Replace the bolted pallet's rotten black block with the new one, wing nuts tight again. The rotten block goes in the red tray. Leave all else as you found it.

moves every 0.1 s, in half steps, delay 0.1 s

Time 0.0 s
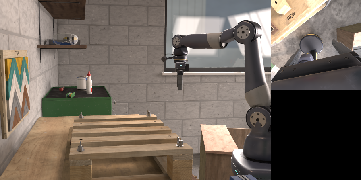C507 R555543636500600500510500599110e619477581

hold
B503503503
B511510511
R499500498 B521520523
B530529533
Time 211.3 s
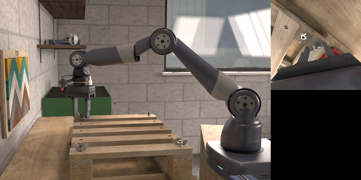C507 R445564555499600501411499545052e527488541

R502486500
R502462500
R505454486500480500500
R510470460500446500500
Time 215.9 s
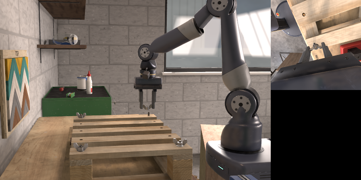C507 R513557568499600501401499483040e579454537

hold
hold
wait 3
R500500502
R498502502
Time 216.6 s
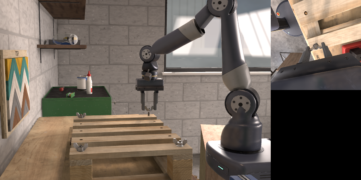C507 R514558568499600501401499483040e579454537

hold
hold
hold
R502506500
R502514500
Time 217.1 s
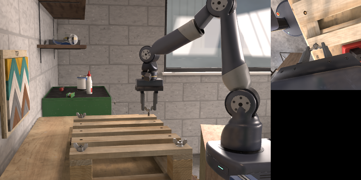C507 R514559568499600501401499483040e579454537

R502512500
hold
hold
hold
R500506500
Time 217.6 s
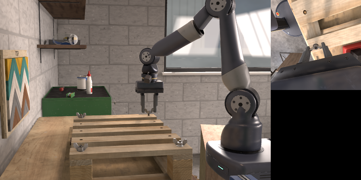C507 R514561568499600501401499483040e578454538

R500514500500506502500
R500510500500542502500
R500502500500582500500
R500502500500602500500
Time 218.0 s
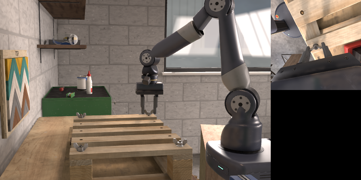C507 R514562568499600501400499496040e577455538

R500502500498598502500
R500502500498562502500
R500502500500524500500
hold
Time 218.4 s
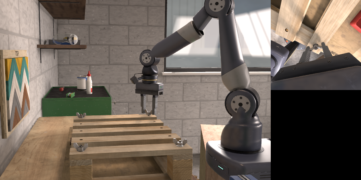C507 R514562568499600501417499556040e577455538

hold
R500502500500500500513
hold
hold
